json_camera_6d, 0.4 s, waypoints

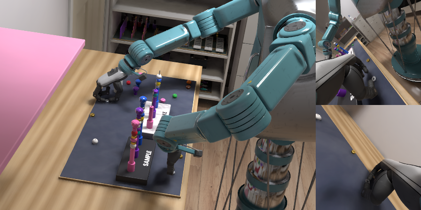R -185 -9 1886, -14 86 48, -97 -3 -22, 3, tips 18 33 106, 18 58 108, 6 45 64. L 41 184 1541, -10 85 52, -17 50 -85, 14, tips 17 -26 107, 17 -67 108, 6 -44 74. Base. Camera 939, 10 -87 -49
{"right": {"position": [-0.185, -0.009, 1.886], "rotation": [0.174, 0.501, -0.848, -0.975, -0.034, -0.220], "gripper": 0.003, "thumb": [0.018, 0.033, 0.106], "index": [0.018, 0.058, 0.108], "middle": [0.006, 0.045, 0.064]}, "left": {"position": [0.041, 0.184, 1.541], "rotation": [0.981, 0.171, -0.094, -0.169, 0.501, -0.849], "gripper": 0.014, "thumb": [0.017, -0.026, 0.107], "index": [0.017, -0.067, 0.108], "middle": [0.006, -0.044, 0.074]}, "base": [0.000, 0.000, 0.000]}

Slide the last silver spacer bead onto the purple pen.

{"right": {"position": [-0.081, -0.092, 1.814], "rotation": [0.480, 0.473, -0.739, -0.867, 0.127, -0.482], "gripper": 0.000, "thumb": [0.018, 0.035, 0.105], "index": [0.019, 0.054, 0.107], "middle": [0.006, 0.045, 0.064]}, "left": {"position": [0.041, 0.184, 1.541], "rotation": [0.981, 0.171, -0.094, -0.169, 0.501, -0.849], "gripper": 0.015, "thumb": [0.017, -0.026, 0.107], "index": [0.017, -0.068, 0.108], "middle": [0.006, -0.044, 0.074]}, "base": [0.000, 0.000, 0.000]}
